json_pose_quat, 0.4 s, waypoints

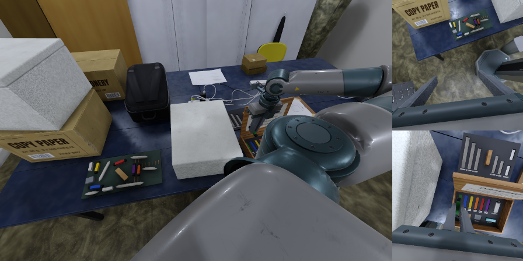R 219 -557 904, 0 0 -100, -46 -89 0, 11. L 373 414 1114, 21 -22 -95, -71 -70 0, 128. Base. Head -45 52. Camera 105 -53 1448, 44 -44 -78, -70 -71 0
{"right": {"position": [0.219, -0.557, 0.904], "rotation": [0.001, -0.971, 0.238, -0.001], "gripper": 0.011}, "left": {"position": [0.373, 0.414, 1.114], "rotation": [0.060, 0.912, -0.381, 0.140], "gripper": 0.128}, "base": [0.000, 0.000, 0.000], "head": [-0.779, 0.902]}

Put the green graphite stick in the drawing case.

{"right": {"position": [0.200, -0.562, 0.826], "rotation": [0.001, -0.969, 0.247, -0.001], "gripper": 0.009}, "left": {"position": [0.373, 0.415, 1.113]}, "head": [-0.776, 0.899]}
